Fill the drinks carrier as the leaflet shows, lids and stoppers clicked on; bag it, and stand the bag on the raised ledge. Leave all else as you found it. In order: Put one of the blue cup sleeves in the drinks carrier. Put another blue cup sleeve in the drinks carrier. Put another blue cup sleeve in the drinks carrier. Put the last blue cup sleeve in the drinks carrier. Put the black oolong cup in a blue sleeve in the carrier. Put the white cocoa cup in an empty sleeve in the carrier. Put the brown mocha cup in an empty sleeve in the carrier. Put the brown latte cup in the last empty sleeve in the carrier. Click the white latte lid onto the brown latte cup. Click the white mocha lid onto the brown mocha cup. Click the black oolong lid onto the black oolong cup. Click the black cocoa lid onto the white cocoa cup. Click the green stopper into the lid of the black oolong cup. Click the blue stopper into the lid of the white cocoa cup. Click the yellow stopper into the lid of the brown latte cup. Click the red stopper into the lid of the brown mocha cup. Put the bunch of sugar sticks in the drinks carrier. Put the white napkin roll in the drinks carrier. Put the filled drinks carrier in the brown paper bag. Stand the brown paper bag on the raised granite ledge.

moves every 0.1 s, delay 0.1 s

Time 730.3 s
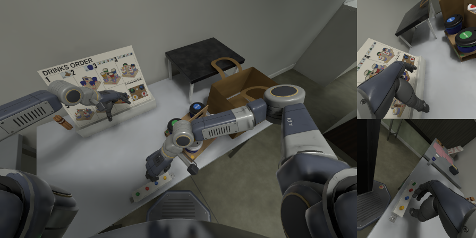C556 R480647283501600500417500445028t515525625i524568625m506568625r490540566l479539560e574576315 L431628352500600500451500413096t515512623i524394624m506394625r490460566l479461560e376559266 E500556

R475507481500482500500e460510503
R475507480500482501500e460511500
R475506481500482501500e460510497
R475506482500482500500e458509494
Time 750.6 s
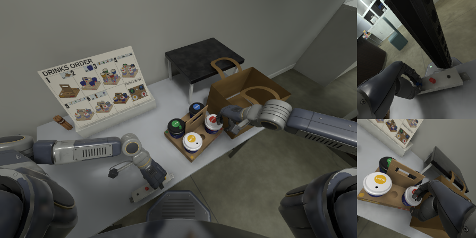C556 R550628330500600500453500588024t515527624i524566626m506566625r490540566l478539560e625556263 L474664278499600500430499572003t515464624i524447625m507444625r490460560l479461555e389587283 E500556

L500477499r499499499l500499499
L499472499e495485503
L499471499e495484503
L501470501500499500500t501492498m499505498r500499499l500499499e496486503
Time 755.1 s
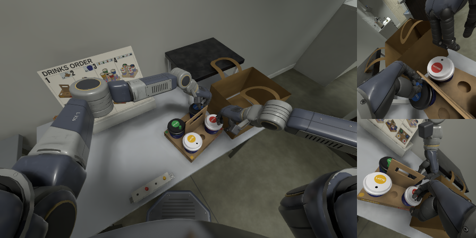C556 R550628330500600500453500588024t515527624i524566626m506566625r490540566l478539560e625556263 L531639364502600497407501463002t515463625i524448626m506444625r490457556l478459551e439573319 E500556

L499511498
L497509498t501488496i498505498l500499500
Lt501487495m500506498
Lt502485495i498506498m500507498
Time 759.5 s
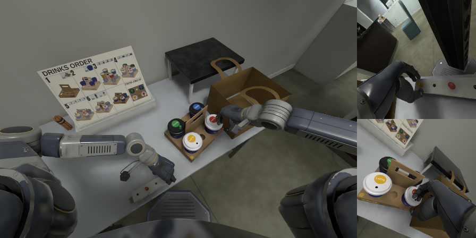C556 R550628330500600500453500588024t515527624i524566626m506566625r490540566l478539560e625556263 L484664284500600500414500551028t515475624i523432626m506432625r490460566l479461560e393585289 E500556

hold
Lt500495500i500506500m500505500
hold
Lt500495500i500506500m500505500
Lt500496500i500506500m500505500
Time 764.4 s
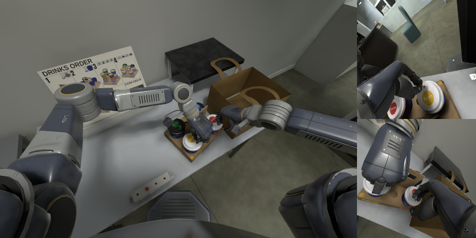C556 R550629330500600500453500588024t515527624i524566626m506566625r490540566l478539560e625556263 L522636316500600502421499562001t515464624i524450625m506445625r490457556l478459551e429574317 E500556

L499521499e502509498
L499518499
L498512499
L497510500t502485496i498504498m500506498r500499499
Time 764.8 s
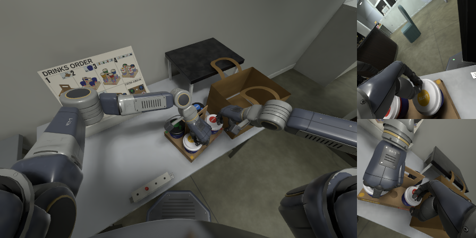C556 R550628330500600500453500588024t515527624i524566626m506566625r490540566l478539560e625556264 L522642316501600502421499562001t515464624i524452625m506446624r490457556l478459551e430578316 E500556

hold
hold
hold
R509485490 L498505500t502488496m500504499
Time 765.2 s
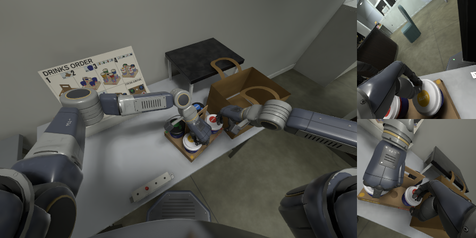C556 R550629330500600500453500588024t515527624i524566626m506566625r490540566l478539560e625556264 L522642317501600502421499562001t514465625i523452625m505446624r490456556l478459551e430578316 E500556

R519470480e505462465 L498499500501500500500t501496499i500501500m500501500
R523465476e501455457 L499488499t500501500i500499501m500499500
R522466476e497463453 L498478497500500500500t500502500i500498501m500498500
R521466477e497485448 L489478490499501500500t500503500i500497501m500497500
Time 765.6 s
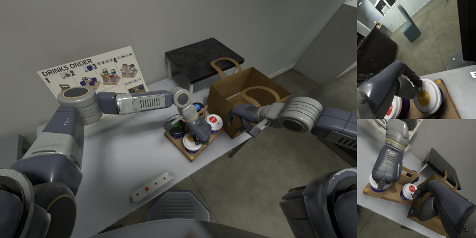C556 R558616322500600500453500588024t515527624i524566626m506566625r490540566l478539560e626543250 L522639316501600503421499562004t514467625i523452625m505444625r490456556l478459551e429577316 E500556

R521466477e495498446 L477487482500503500500t500506500i500489501m500494500r500501502l500500501
R521466477e493509449 L468500476500504500500t501509500i500483501m500488501r500502503
R519468478e492516456 L462510472499505501500t501506500i500484501m501491501r500502507l501502505
R511481486 L461514470499505501500i501490499r500501504l501501503
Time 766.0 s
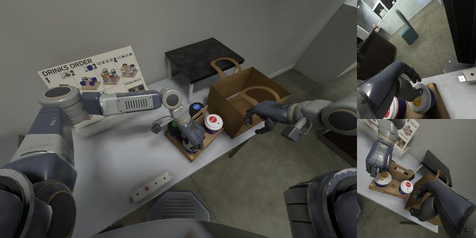C556 R568601312500600501453499588024t515527624i524566626m506566625r490540566l478539560e623540226 L511636308501600503424499565022t514474625i523438626m506435625r490458558l478459552e420574314 E500556

R503494496 L461515470499505500500l501502504e467504480
L461515471499505500500r500500502l501502503e468501479
L461515471500505501500
L461514470500506501500r500500502l500500502
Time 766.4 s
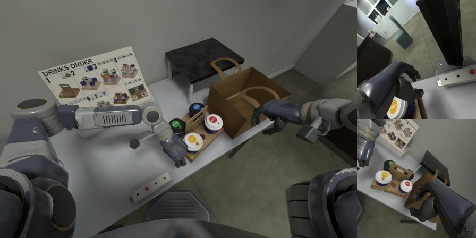C556 R570599310500600500453500588024t515527624i524566626m506566625r490540566l478539560e622543220 L494643295501600502430499571028t515475625i524432625m506432625r490459563l479462557e405576305 E500556

R500499498 L461514469499506501500r500500502
L461514469499505501500e472498471
L461514470499505500500r500501501l500499501e473495469
L461515471499505500500r500501501e475492469
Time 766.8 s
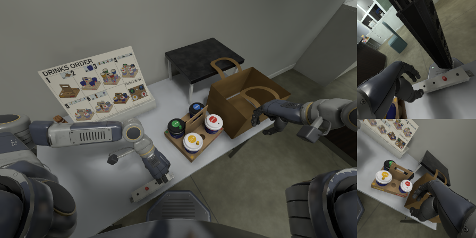C556 R570598310500600500453500588024t515527624i524566626m506566625r490540566l478539560e622543220 L476649282500600501436499577028t515475625i524432625m506432625r490459565l479462559e392577293 E500556

L464514473499505501500
L478508482
L493502494
hold
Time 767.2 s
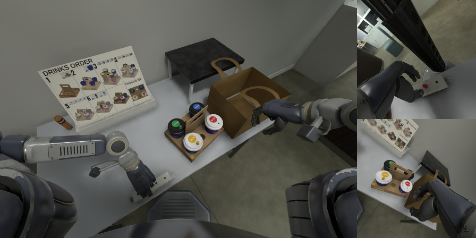C556 R570598310500600500453500588024t515527624i524566626m506566625r490540566l478539560e622543220 L464654273500600501440500580028t515475625i524432625m506432625r490460566l478461560e383574281 E500556

hold
L500500499
hold
R499499498
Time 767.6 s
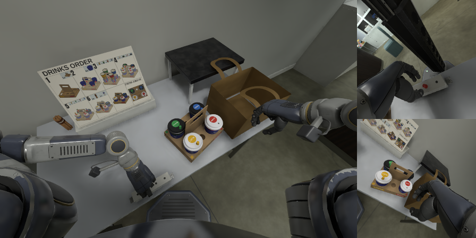C556 R570598310500600500453500588024t515527624i524566626m506566625r490540566l478539560e622543220 L464654273500600500440500580028t515475625i524432625m506432625r490460566l478461560e383574281 E500556

R499499498
hold
hold
L501511499
L502523499500501500500
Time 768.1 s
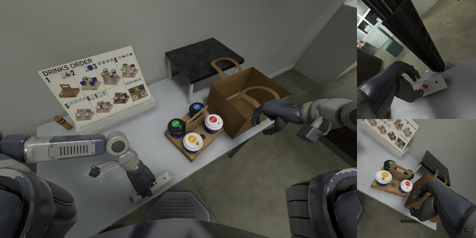C556 R570598310500600500453500588024t515527624i524566626m506566625r490540566l478539560e622543220 L464654273500600500440500580028t515475625i524432625m506432625r490460566l478461560e383574281 E500556

L502525499
L501520499
L500511499
hold
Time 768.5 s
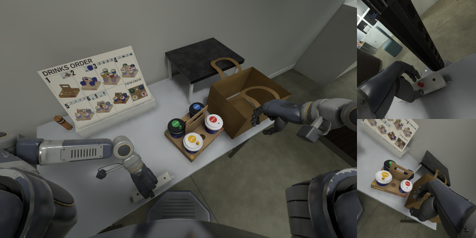C556 R570598310500600500453500588024t515527624i524566626m506566625r490540566l478539560e622543220 L465664273500600500441500580028t515475625i524432625m506432625r490460566l478461560e385580282 E500556

hold
hold
Lt500493500i500505500m500505500
hold
Lt500493500i500505500m500506500
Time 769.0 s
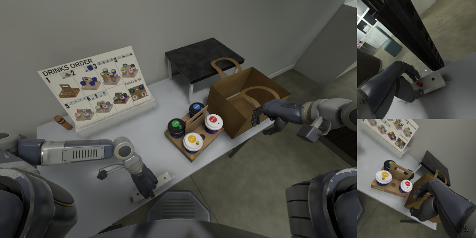C556 R570598310500600500453500588024t515527624i524566626m506566625r490540566l478539560e622543220 L465664273500600500441500580025t515474625i524433625m506433626r490460566l478461560e386581282 E500556

Lt500494500i500505500m500506500
Lt500494500i500505500m500506500
Lt500494500i500505500m500506500
Lt500494500i500505500m500506500
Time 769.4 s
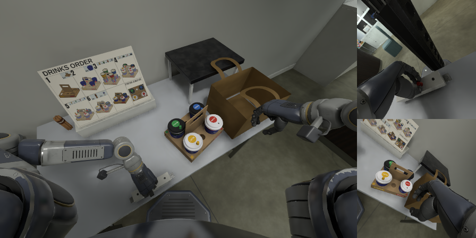C556 R570598310500600500453500588024t515527624i524566626m506566625r490540566l478539560e622543220 L465664273500600500441500580009t515465625i524440625m506442626r490460566l478461560e385580281 E500556

Lt500499499i500502500m500506499
Lt500494497i499502499m500502498
Lt501489496i499504498m499503497r500500498l500500498
Lt501489497i499503499m499502498r500500497l501500497
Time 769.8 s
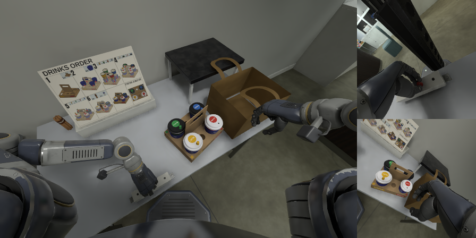C556 R570598310500600500453500588024t515527624i524566626m506566625r490540566l478539560e622543220 L465664273500600500441500580005t515464625i524442626m507446626r490460566l478461560e385580282 E500556

Lt501491498r500500497
Li499505498r500500497l501499497
Lt501493498r500500497
hold
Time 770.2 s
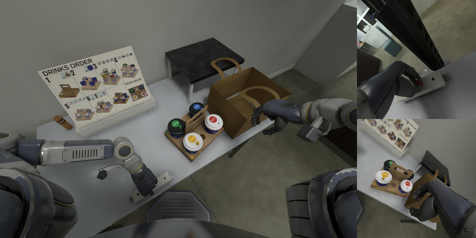C556 R570598310500600500453500588024t515527624i524566626m506566625r490540566l478539560e622543220 L465664273500600500441500580003t515461625i524441626m506445625r490460562l479460556e385580281 E500556

Lr500500497l500500498
L500493499
L500481499
L499473499r499499499l500499499e494483500
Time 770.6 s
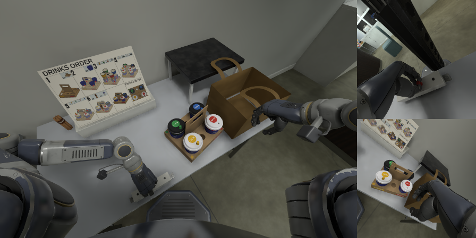C556 R570598310500600500453500588024t515527624i524566626m506566625r490540566l478539560e622543220 L465663273500600500441500581003t515461625i524442625m506445625r491460559l479460554e385580281 E500556

L499471499e494482500
L501469500500499500500e495483500
L504467503500498500500r500498499e497482503
L511465509500496500500
